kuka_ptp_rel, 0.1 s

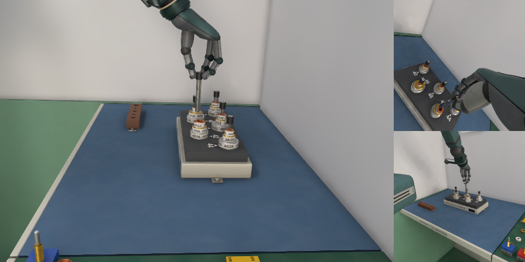R joints 11 46 101 -4 0, 661 -103 204, 0 0 -100, 98 -20 0, 8, tips 15 35 125, 24 57 126, 6 59 125. Torso joints 797. Camera 284 -807 356, 45 83 -34, 89 -46 5

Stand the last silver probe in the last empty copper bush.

PTP_REL {A1 0.24, A2 0.05, A3 -0.25, A4 0.21, A5 -0.19}
GRIP(0.0)
